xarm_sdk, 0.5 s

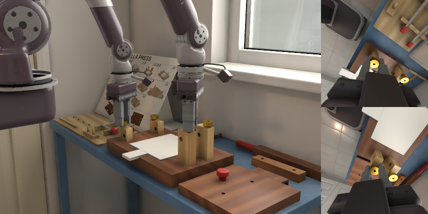R 457 -215 146, 0 0 -100, 80 60 0, 24. L 429 74 98, 0 0 -100, 92 38 0, 26. Base. Camera -123 -876 409, 58 78 -24, 80 -59 -1
right.set_servo_cartesian([456.7, -215.1, 146.4, -179.9, 0.0, 126.9])
right.set_gripper_position(220)
left.set_servo_cartesian([429.1, 73.9, 97.5, 180.0, -0.1, 112.6])
left.set_gripper_position(235)
base.move(0.0, 0.0, 0.0)

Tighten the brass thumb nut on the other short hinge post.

right.set_servo_cartesian([457.1, -214.9, 146.3, -179.8, 0.0, 62.5])
right.set_gripper_position(3)
left.set_servo_cartesian([429.3, 73.1, 97.5, 180.0, -0.1, 47.5])
left.set_gripper_position(0)
base.move(0.2, -0.1, 0.0)
